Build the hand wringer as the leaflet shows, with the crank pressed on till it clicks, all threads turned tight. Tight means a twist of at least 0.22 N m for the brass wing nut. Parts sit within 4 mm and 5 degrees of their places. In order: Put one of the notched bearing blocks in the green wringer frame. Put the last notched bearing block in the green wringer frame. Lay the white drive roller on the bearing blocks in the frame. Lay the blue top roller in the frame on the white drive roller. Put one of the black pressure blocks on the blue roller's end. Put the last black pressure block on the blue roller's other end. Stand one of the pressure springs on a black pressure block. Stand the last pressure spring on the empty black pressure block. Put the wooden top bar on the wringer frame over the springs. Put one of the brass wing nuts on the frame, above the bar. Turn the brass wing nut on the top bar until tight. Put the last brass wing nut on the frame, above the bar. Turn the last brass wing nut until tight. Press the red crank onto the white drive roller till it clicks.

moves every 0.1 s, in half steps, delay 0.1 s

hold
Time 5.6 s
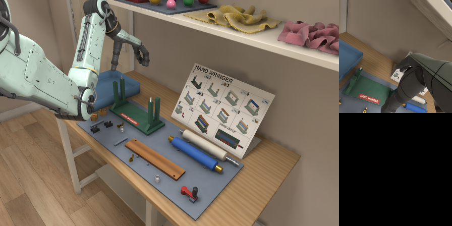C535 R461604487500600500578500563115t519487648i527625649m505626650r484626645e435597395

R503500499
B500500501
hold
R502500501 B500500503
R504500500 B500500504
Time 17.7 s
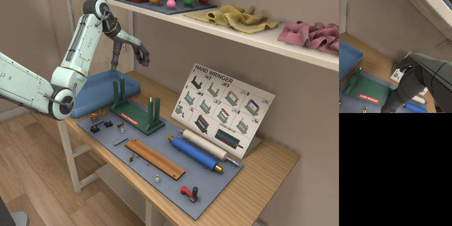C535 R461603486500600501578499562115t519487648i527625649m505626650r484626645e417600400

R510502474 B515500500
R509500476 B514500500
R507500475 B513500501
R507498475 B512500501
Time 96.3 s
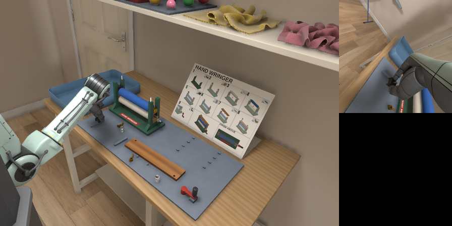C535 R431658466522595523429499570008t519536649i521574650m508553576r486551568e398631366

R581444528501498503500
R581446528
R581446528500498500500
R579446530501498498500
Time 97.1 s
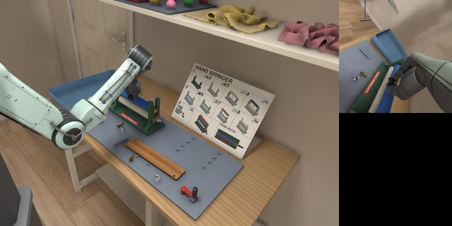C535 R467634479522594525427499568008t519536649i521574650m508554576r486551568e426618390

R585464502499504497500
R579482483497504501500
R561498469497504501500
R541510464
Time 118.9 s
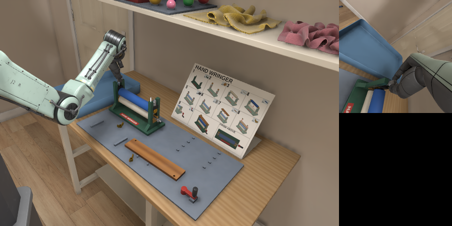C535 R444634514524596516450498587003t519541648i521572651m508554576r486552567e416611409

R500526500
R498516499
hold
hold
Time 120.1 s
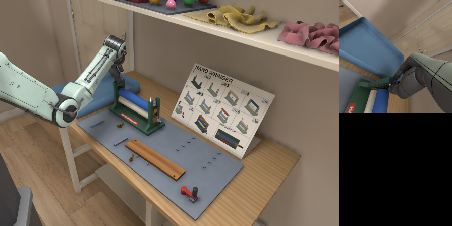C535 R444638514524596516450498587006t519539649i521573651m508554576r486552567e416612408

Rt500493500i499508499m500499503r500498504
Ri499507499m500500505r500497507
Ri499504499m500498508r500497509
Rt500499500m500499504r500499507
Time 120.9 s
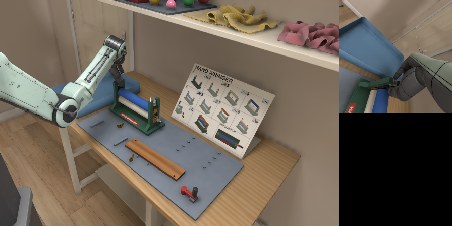C535 R444638514524596516450498587014t519532649i520580650m508551587r486548579e416612408

R500496500m499501502
R497472497
R495444492
R493436491m500501501
R492446493
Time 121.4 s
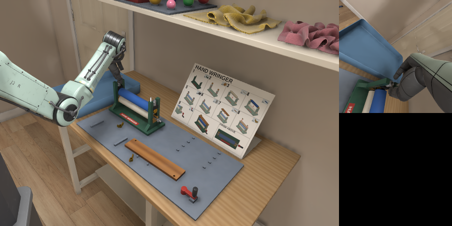C535 R443632513524596516450498587014t519532649i520580650m508552589r486549579e416612409

R495470496
hold
hold
hold
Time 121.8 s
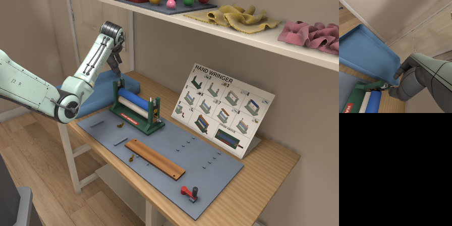C535 R442625512524596516450498587015t519532649i520580650m508552589r486549579e417610410

Rt500495501i500506502m500500505r500499501
Rt500482503i501518503m499502523r500498516
Rt500466502i501534501m498526549r499509544
Rt501463498i505535497m496564552r497554562
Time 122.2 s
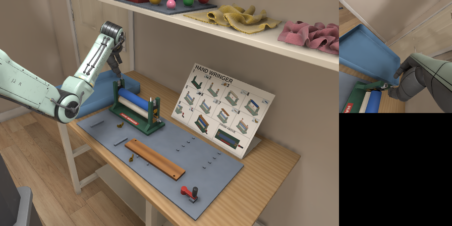C535 R442625512524596516450498587024t519526650i520588652m508552597r486547584e417610410

Rt501472496i504525496m498562534r498572547
Ri505511497m500544511r499559520
Ri503507498m501520500r500528501
Rr500514499
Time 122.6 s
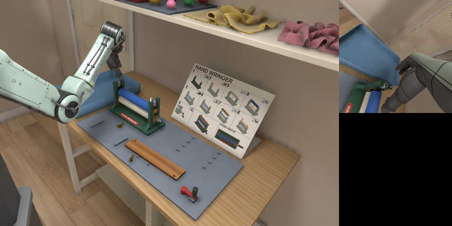C535 R443625512524596516450498587111t520488648i525622650m505616650r484612647e417610410

Rr500509499
R502500494500502500500t500501500i500499500m500497500r500499499
R514502473499510502500t500505501i500495500m500493500r500492499
R529506447500518504500t500508501i500493500m500490500r500489500
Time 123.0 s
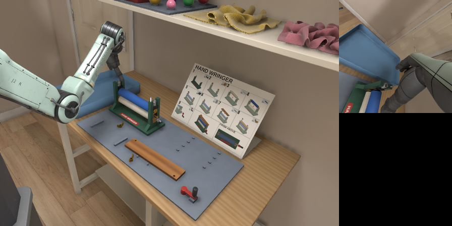C535 R443625512524596516450498587115t520487648i527622650m505625649r484624646e417610410

R540508421502526507500t499510501i500494499m500490501r500490500
R546510406502530507500t499510500m500489500r500489500
R546514402500532506500t500511500i501495499m500489500r500489500
R541518402499532508500t500511500i500493500m500490500r500495500
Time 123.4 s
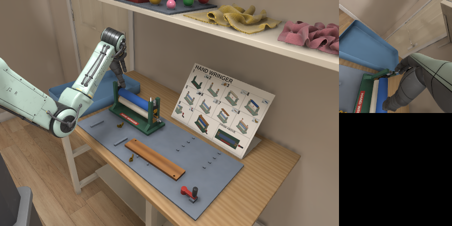C535 R451627496523597513467495594094t519499649i527612650m505612650r484610645e416618399

R535520402498532510500t500505500i500491500m500495500r500496500
R534524399498534510500t500504500i500496500m500497500
R532528399498534512500t500503500i500497500
R533534401498534512500t500505500i500499500m500498500
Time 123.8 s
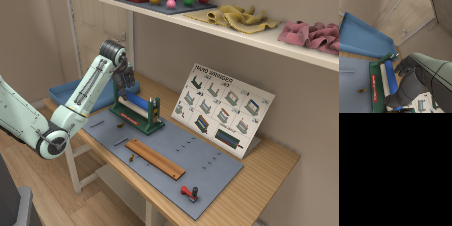C535 R459631474518598508492493599076t520508649i527603650m506603650r484603645e413625383

R537542407498536510500t501517499i500491499m500494499
R544548412498536510500t500501500i500499500m499500500
R551554421496534509500t500496500m500502500
R557560428496534509500
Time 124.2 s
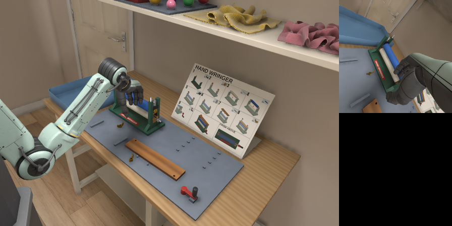C535 R467640453511599504519494598060t520519648i527598650m505599649r484603645e407630369

R560564433497536507500
R561564435498534506500
R561564435498534506500
R559562439500534506500
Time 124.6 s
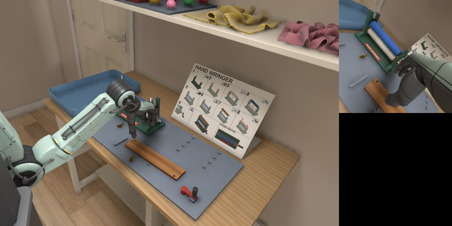C535 R479653437505600501544497590072t520511649i527602650m506602649r484603645e404631362

R549552450498526506500
R536538462499520504500
R520518482
hold
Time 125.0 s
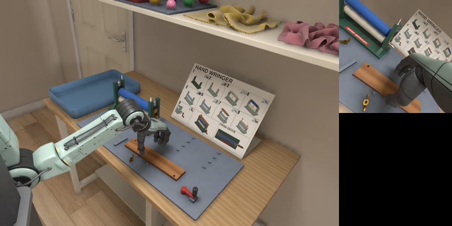C535 R490664426499600500562500578072t520511649i527602650m506602649r484603645e403632359

hold
hold
R500516500498502499500
R500532500
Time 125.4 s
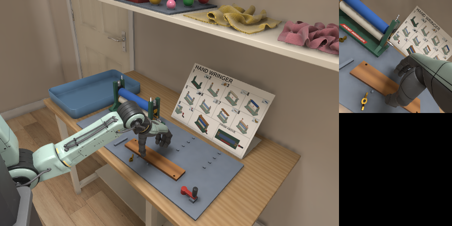C535 R491665425500600500563500578072t520511649i527602650m506602649r484603645e403632359

R498534499
R498528499
R500526500
R500524500
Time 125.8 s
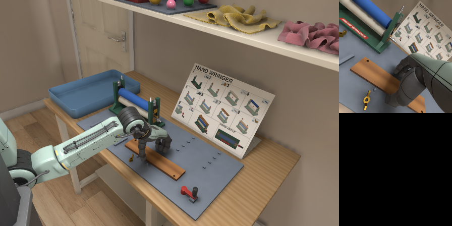C535 R491672425500600499563501577072t520511649i527602650m506602649r484603645e402632359

R500514500
hold
R498506499498500499500
hold
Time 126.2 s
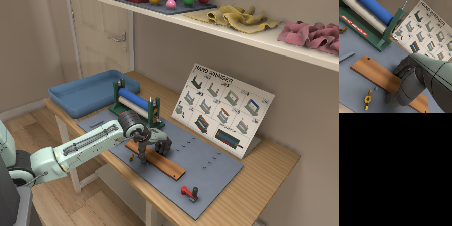C535 R491674425500600500563500577072t520511649i527601650m506602649r484603645e401632358

hold
Rt500502500i500499500m500498500r500498500
Rt500505500i500496500m500495500r500495500
hold
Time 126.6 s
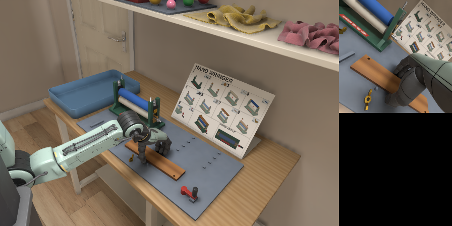C535 R491674425501600500563500577071t520511649i527601650m506602649r484602645e401632358

Rm500495500r500495500
Rt500505500m500495500r500495500
Ri500496500r500495500
Rt500505500m500495500r500495500
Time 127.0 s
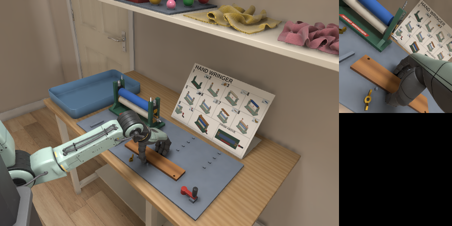C535 R491674425501600500563500577066t519513649i527601650m506595650r484596645e401632358

Rm500495500r500495500
Rt500505500r500495500
Rt500505500i500495500m500501500r500495500
Rt500505500r500495500
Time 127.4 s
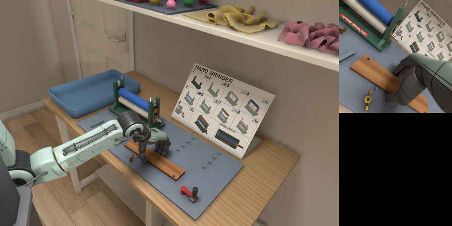C535 R491674425501600500563500577062t519514649i527601650m506590650r484590645e401632358

Rt500501500r499500500
Rr500501500
hold
R499506497t500502500i501500500r500503500
